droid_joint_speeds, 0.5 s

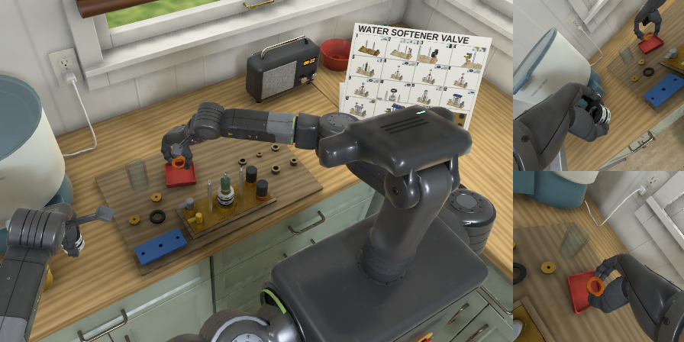R joints 78 1 -84 53 -121 55 -149, 623 75 74, -1 -1 -100, 89 45 -1, 35, tips 15 22 124, 24 72 126, 6 72 125, -10 43 56, -22 42 51. L joints 123 89 -116 119 -101 62 -155, 411 389 198, 0 0 -100, -99 14 0, 34, tips 15 -22 124, 24 -71 125, 6 -72 125, -10 -43 56, -22 -42 51. Torso joints 357. Base. Camera -178 337 994, 55 -36 -75, -50 -87 5

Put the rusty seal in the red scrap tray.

[-0.01, 0.00, -0.01, 0.00, -0.01, -0.02, 0.00, 0.79, -0.002, -0.002, 0.002, 0.000, 0.000, 0.000, 0.000, 0.000, 0.000, 0.000, 0.000, 0.000, 0.000, 0.000, 0.000, 0.00, 0.00, 0.00, 0.00, 0.00, 0.00, 0.00, 0.79, 0.000, 0.000, 0.000, 0.000, 0.000, 0.000, 0.000, 0.000, 0.000, 0.000, 0.000, 0.000, 0.000, 0.000, 0.000, 0.000, 0.000, 0.000, 0.000]
